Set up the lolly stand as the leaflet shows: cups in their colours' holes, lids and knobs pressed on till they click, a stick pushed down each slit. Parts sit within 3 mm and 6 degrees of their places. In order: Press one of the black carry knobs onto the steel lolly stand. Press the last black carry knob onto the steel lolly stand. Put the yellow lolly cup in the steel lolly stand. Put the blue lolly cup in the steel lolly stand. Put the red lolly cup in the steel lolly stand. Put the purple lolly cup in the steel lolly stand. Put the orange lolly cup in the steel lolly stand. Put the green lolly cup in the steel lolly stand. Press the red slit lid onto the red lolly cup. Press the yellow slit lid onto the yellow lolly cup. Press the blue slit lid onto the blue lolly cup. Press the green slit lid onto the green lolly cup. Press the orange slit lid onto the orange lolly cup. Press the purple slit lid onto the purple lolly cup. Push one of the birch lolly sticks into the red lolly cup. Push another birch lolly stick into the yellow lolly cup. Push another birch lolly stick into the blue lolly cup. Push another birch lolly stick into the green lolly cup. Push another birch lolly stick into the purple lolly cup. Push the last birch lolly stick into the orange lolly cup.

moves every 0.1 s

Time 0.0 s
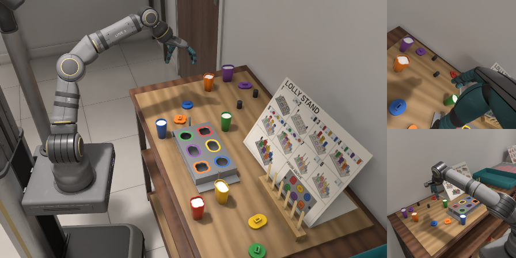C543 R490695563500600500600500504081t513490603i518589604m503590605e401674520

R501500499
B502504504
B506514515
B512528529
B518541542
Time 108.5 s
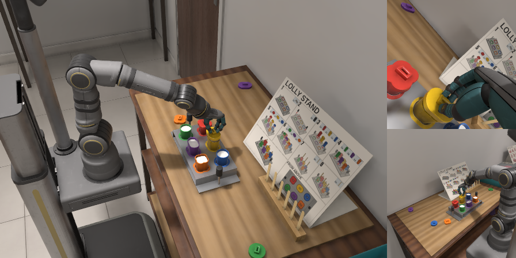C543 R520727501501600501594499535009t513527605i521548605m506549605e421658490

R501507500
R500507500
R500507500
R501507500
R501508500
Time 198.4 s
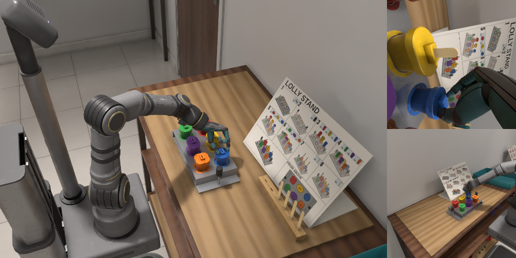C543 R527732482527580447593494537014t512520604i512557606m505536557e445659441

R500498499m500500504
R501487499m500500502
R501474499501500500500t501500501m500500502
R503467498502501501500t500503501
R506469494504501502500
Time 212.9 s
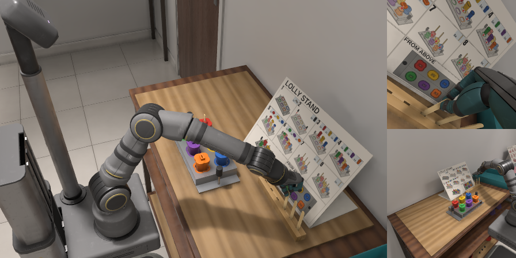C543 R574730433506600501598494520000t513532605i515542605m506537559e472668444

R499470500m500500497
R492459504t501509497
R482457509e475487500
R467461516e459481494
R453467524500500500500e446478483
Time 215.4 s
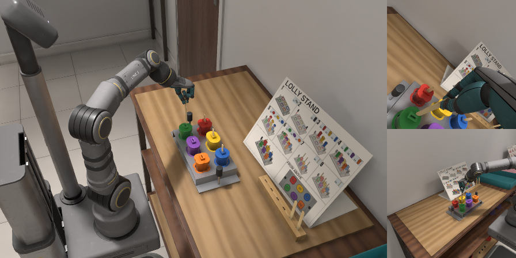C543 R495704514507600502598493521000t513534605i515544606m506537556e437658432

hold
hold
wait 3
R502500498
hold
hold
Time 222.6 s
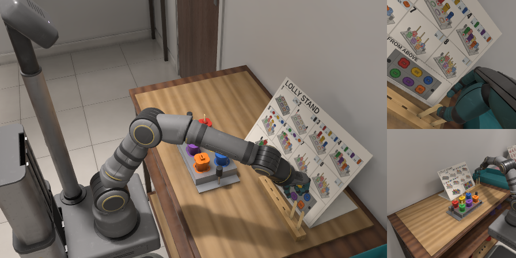C543 R576722424506600501598494519012t513522605i512557605m506537562e473667439

hold
hold
hold
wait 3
R499500501
hold
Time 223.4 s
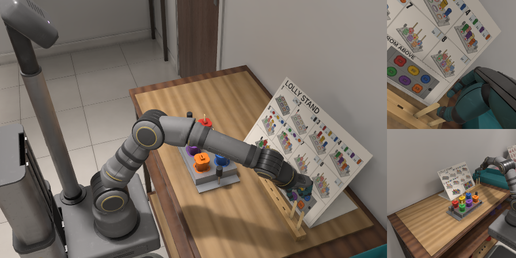C543 R577722424506600501598494520012t513522605i512557605m506537562e474668438

hold
hold
hold
R502508500t500506500i501496500
R503516499500499500500
R503521499t500506499i500496500
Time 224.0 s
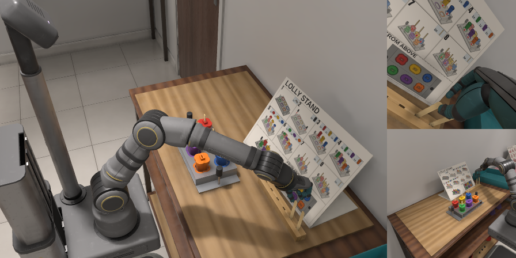C543 R577725424506600501598494520006t513527605i513553605m506537562e475669438

R502520500t500506499i500496500
R501516500t500505500i500496500
R500511500i501496500
R500506500t500503500i501496500
Rt500504500i501496500
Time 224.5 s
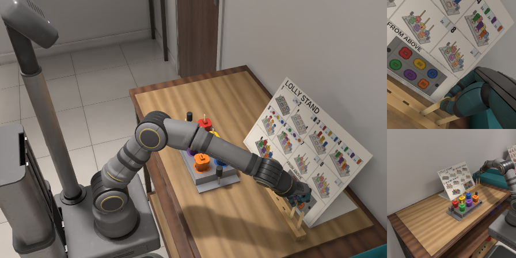C543 R577731424506600501598494520000t513533604i514548605m506537562e476670438

Rt500505500i500496500
Ri500496500
Rt500502499i500498499
R501498500t501505498i501495498m500500499
R501485500m500500497
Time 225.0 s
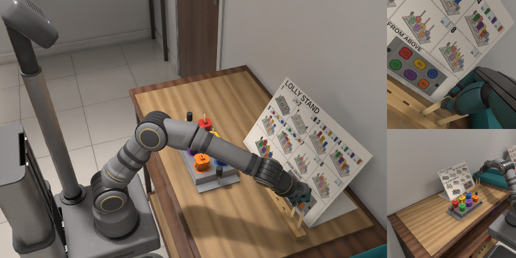C543 R577731424506600501598494520000t513535605i514546605m506537561e476670438

R499469501t501506498i501494498
R493456506t500506498m500500497
R485453513m500500497
R473457524
R462464534
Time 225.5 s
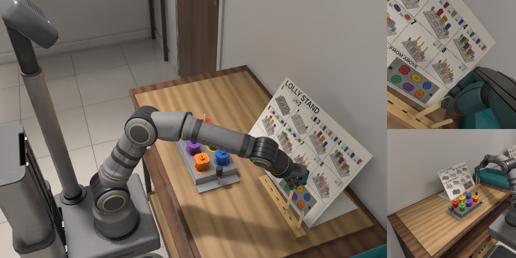C543 R572714429507600501598493520000t513535604i514546605m506537557e470666438

R454472541
R450477544
R449481546
R448484547
R448486548500499500500
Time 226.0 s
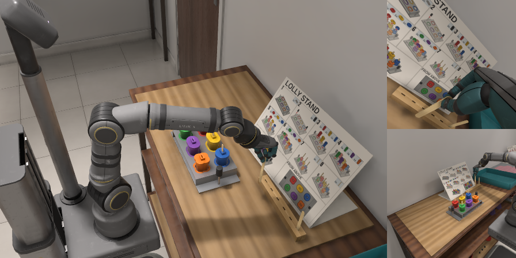C543 R552705448507600501598493520000t513535604i514546605m506537556e448658432

R448488548
R448489548
R448490548e474503478
R448492547e479503482
R448494547
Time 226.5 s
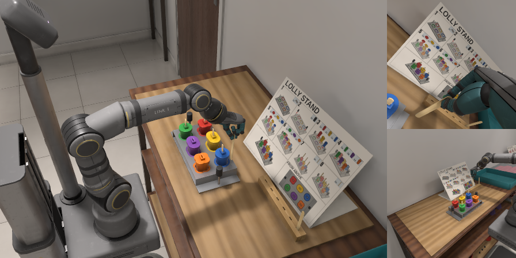C543 R530701468507600501597492521000t513535604i514546605m506537556e434659422

R448496547
R447497548
R447500548500499501500
R449503547
R456509541
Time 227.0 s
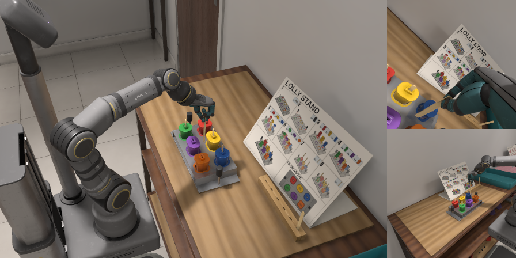C543 R509701488507600501597493522000t513535604i514546605m506537556e429660420

R465513532
R478512520
hold
hold
hold
hold
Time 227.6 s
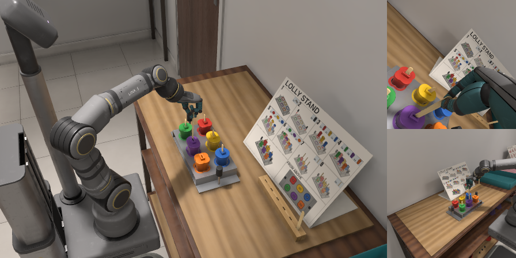C543 R501704495507600501597493522000t513535604i514546605m506537556e429659421

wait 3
R502500499
hold
hold
R500501499501500498500
R499502499501501496500
R499505498
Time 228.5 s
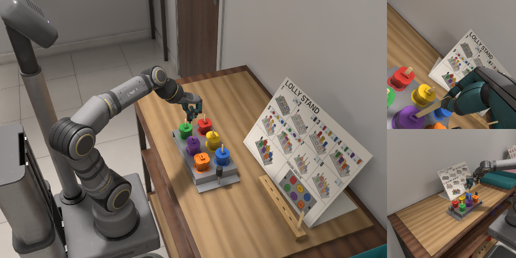C543 R501705494509600502597491521000t513535604i514546605m506537556e428660421

R500508499
R501510499
R501511499
hold
hold
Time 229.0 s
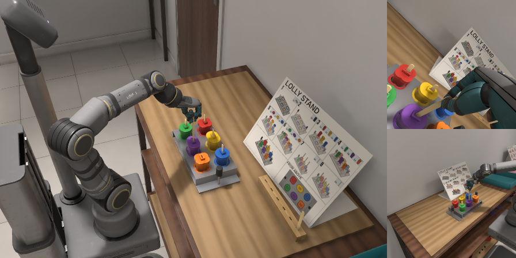C543 R501709494510599502597490521000t513535604i514546605m506537556e427660420

R501501500
hold
hold
R500508500
R500518500
R500529500501499500500
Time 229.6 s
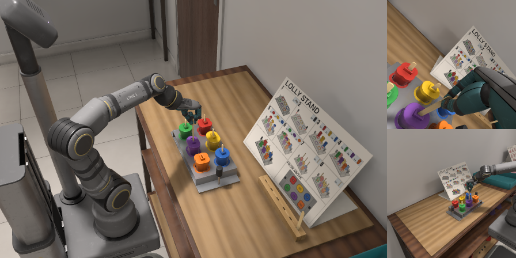C543 R501712494510599502597490521000t513535604i514546605m506537556e427660421

R500535500
R501536500
R501533500500500500500
R501526500
R500519500
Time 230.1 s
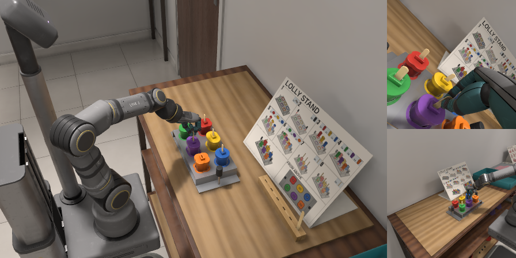C543 R501725495510599503597489522000t513535604i514546605m506537556e428659423

hold
hold
R501501500
hold
hold
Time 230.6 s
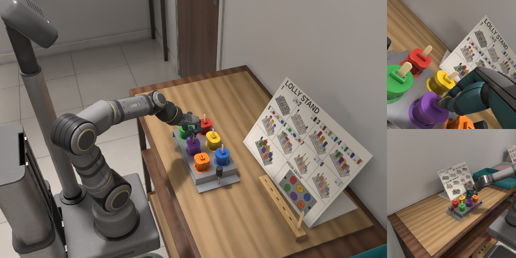C543 R501727495510599503597489522000t513535604i514546605m506537556e428659424

Rt501503499i500497499
Rt501500500i500499500
Rt500499500i500501500
Rt500498500i500502500
Rt500498500i500502500
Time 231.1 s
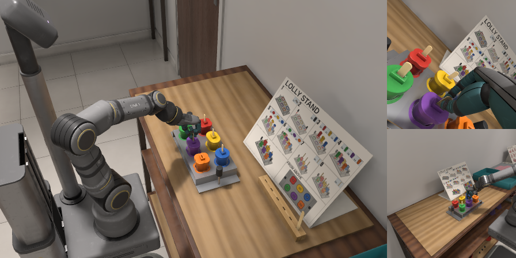C543 R501727495510599503597489522000t513533605i514547605m506537556e428659424

Rt500497500i500503500
Rt500491500i499508500m500500502
Rt500490500i499508500
hold
Rm500500502
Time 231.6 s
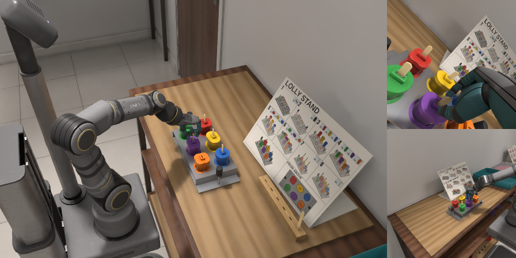C543 R501727495510599503597489522011t513523605i513556605m506537558e428659424

hold
Rm499500502
R501493499m499500502
R501482499
R508475492m500500502
R519474481
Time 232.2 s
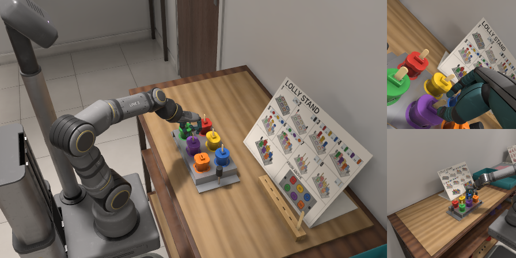C543 R501723494510599503597489522012t513522605i513556606m505536561e428659423

R533480468500501501500e500502489
R544486458e503501490
R550491452
R552495449
R553497448
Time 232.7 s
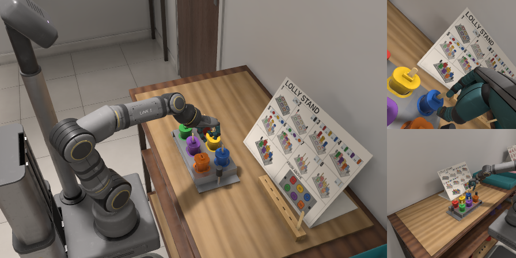C543 R517717478509600503597490521012t513522605i513556606m505536562e429660419

R553499447499501500500
R553500448
R553501448
R553502448500500500500
R553503448500500501500
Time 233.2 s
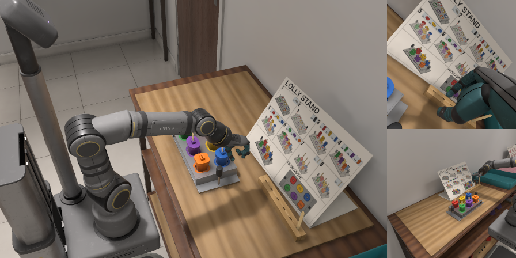C543 R539717457508600502598491520012t513522605i513556606m505536562e437658422

R553504447
R553503447499501500500
R553502448
R554503449
R554505449499500499500
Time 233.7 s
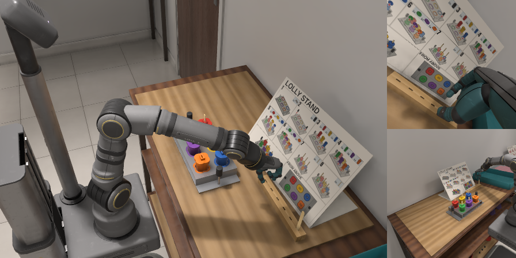C543 R559718435507600502598493519012t513522605i513556606m505536562e455660439

R554508449
R550511452500500500500
R543513457
R531512469501500500500
R518508482
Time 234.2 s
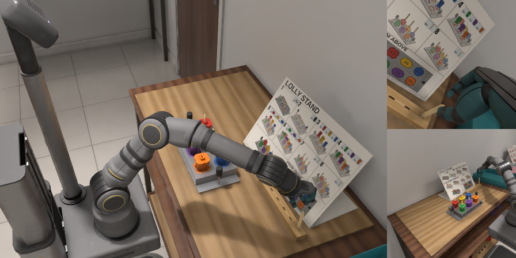C543 R578722416506600501598494520012t513522605i513556606m505536562e480672440

hold
hold
hold
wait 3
R499499500
hold
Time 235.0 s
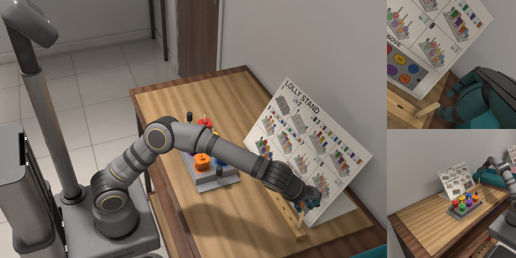C543 R580723414506600502598494520012t513522605i513556606m505536562e482674439

hold
hold
R501507501500499500500t500503500i500496500
R502515502t500506500i500494500
R502520502i500494500
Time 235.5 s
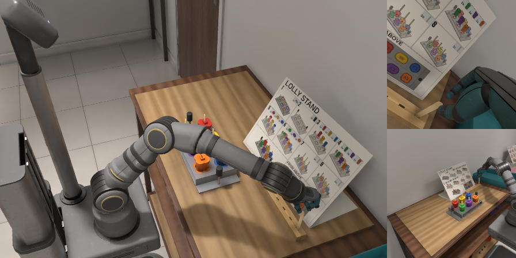C543 R580726414506600502598494520006t513526605i513552606m505536562e482674439

R502520501500499500500t500505500i501494500
R501515500t500505500i501494500
R500510499t500505500i501494500
R500505500t500505500i501494499
Rt500505500
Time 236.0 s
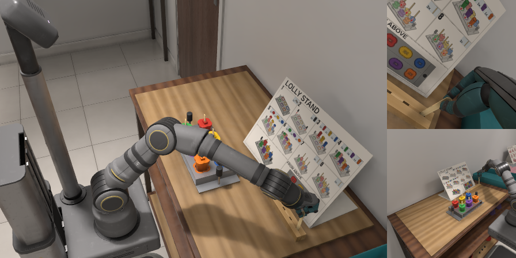C543 R581731414506600502598493521000t513532605i514544606m505536562e483675438

Rt500502499
Rt501505498i501494498m500500499
Rm500500497
R500497500t501505498
R500484500m500500497e499500503
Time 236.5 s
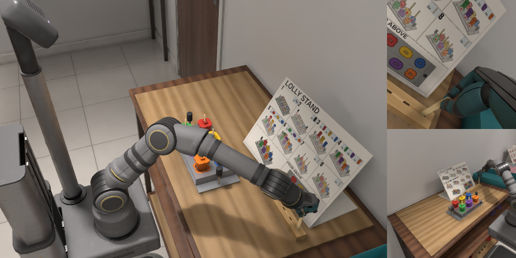C543 R581731414506600502598494521000t513533604i515543605m505537560e483675438

R499468501t500506498m500500497
R493456506
R484452513
R470455524m500500498
R459462533
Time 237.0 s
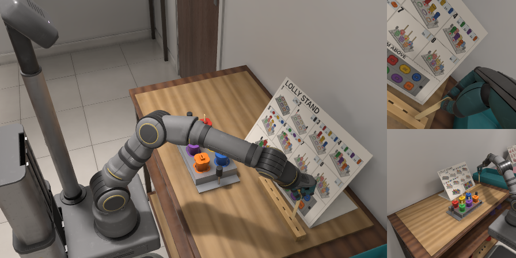C543 R575714419507600501598493521000t513533604i515543605m505537556e477670440

R451469540
R447475543
R445481544
R444486545500499502500
R445489545
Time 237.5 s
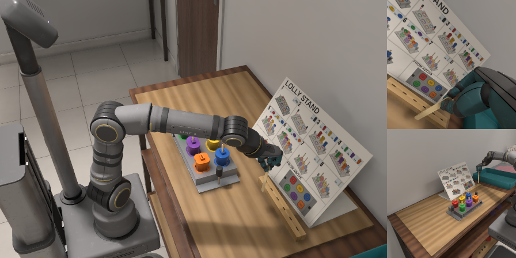C543 R553705438506600502598494521000t513533604i515543605m505537556e449659434

R445489546500499501500
R445488546
R444489546
R444492546
R444495546t502505498
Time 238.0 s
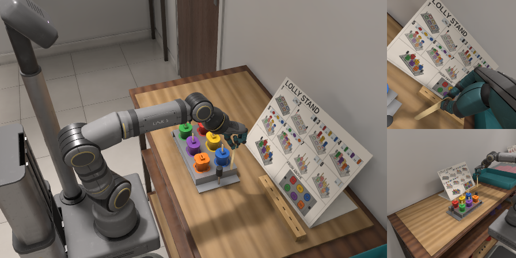C543 R531701457506600502597493522000t513533604i515543605m505537556e433660416

R444498546
R445502545500500500500e482506489
R451508540
R461513532
R476512520
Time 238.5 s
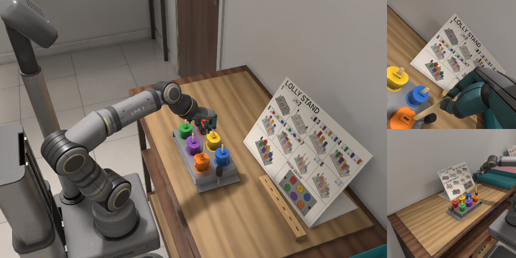C543 R511703473507600502597493521000t513533604i515543605m505537556e425662412

R488508510
hold
hold
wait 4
R502500500
hold
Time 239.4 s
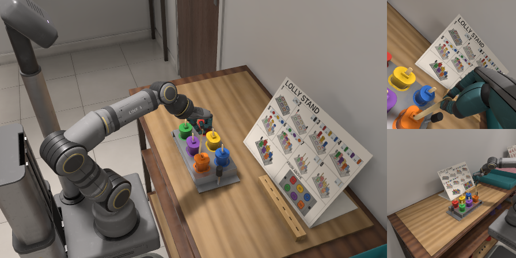C543 R509704475507600502597493522000t513533604i515543605m505537556e424663411

hold
hold
R501501499500501498500
R501501499501503497500
R501501498501504495500
R500502498501504495500
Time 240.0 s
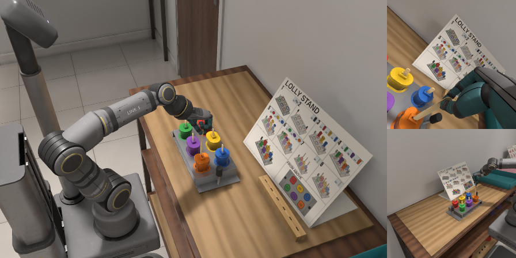C543 R509705475510599502598490519000t513533604i515543605m505537556e423663412

R501505498501503496500
R501508499
R501511499
R501510500
R500508500
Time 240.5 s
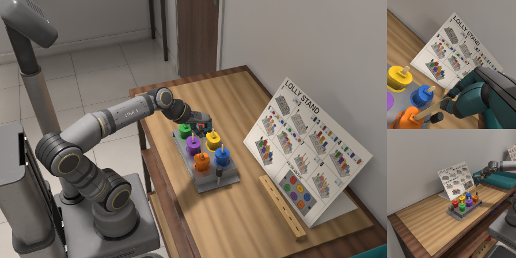C543 R509708474513599503598487517000t513533604i515543605m505537556e421663412

R501504500
hold
hold
R501509500
R501518500
R501530500
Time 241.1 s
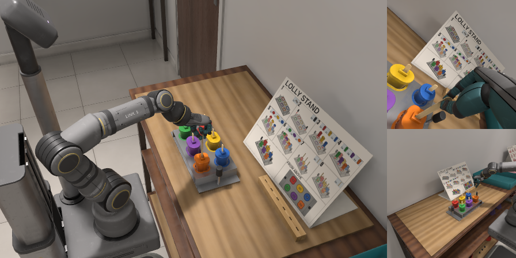C543 R509711474513599503598487517000t513533604i515543605m505537556e421663412

R501535499
R501537499
R500533499
R500526500
R501518500
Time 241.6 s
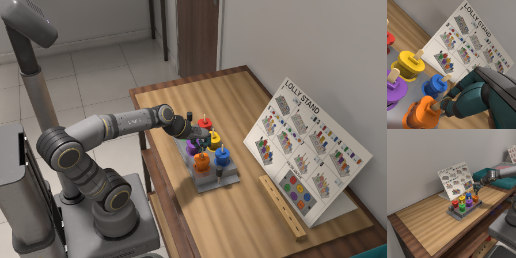C543 R509725474513599503598487517000t513533604i515543605m505537556e421662415

R501510500
hold
hold
hold
Rt501504499i500496499
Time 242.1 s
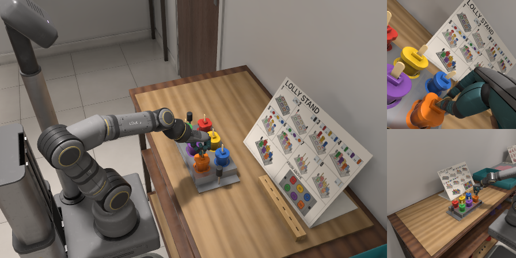C543 R509727474513599503598487517000t513533604i515543605m505537556e422662416

Rt500501500i500499500
Rt500499500i500501500
Rt500499500
Rt500498500i500502500
Rt501498500i500504500
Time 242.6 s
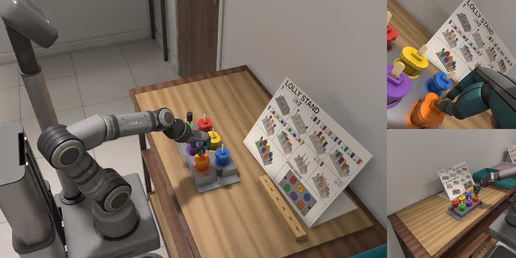C543 R509727474513599503598487517000t513530605i515543605m505537556e422662416

Rt501495500i499513501m500500501
Rt500488499i498522499m500500504
Rt499484500i498519499m500500505
Ri499513499m500500504
Rt500494500m500500503
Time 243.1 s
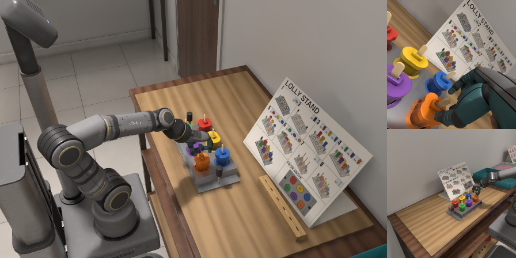C543 R509727474513599503598487517024t513514604i513564605m505536561e422662416

Rt500498500
hold
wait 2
Re505500495
Re508501492
R501499500e510501489
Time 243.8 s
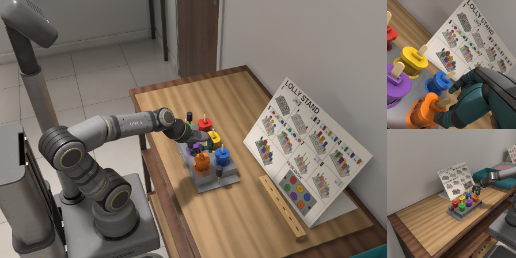C543 R509727474513599503598487517025t513513604i513566605m505536562e423662415

R501488500e507502489
R500475499500500501500e503503487
R496460498499498502500e500506483
R490451495499496504500
R479450490498493506500
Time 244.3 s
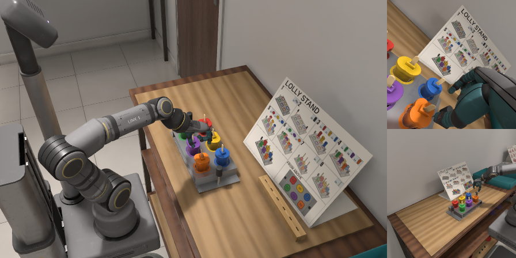C543 R507714474511599502598489519025t513513604i513566605m505536562e424664409

R470455485498490508500
R466469484497489509500
R469482486497489508500e502516472
R480493490498492506500e505511480
R490498495e506506488
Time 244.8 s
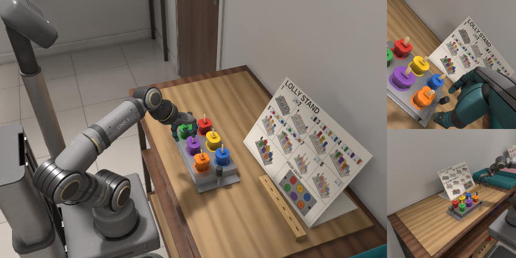C543 R495704468501600500595499532025t513513604i513566605m505536562e423670397

hold
R500500500499500501500
R501500500
hold
hold
